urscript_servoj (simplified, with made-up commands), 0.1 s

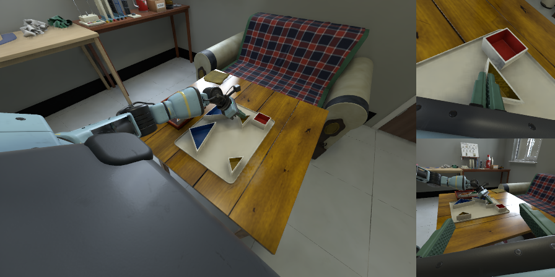R joints 44 33 23 117 112 -79 119, 469 -281 897, 36 93 -7, 91 -33 27, 110. L joints 86 36 -50 64 -94 44 -39, 734 250 661, 56 -53 -63, -69 -73 1, 2. Torso joints 253. Base. Head 40 52. Camera 217 48 1145, 47 40 -79, 64 -77 0
right: servoj([0.7628, 0.5811, 0.3957, 2.0465, 1.9574, -1.3838, 2.0705])
right: rq_move(0)
left: servoj([1.5076, 0.6313, -0.8735, 1.1214, -1.6434, 0.7650, -0.6817])
left: rq_move(249)
set_torso([0.253])
set_base([0.000, 0.000, 0.0000])
set_head([0.6977, 0.9082])

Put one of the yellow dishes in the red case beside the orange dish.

left: servoj([1.5232, 0.6542, -0.8745, 1.1600, -1.6536, 0.7838, -0.6432])
left: rq_move(255)
